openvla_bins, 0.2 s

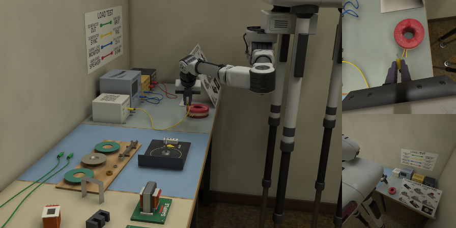R 76 -53 1825, 1 69 72, 100 3 -4, 10. Base. Camera 640, 1 -95 -33

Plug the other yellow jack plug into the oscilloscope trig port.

112 116 137 129 102 119 0 128 128 128
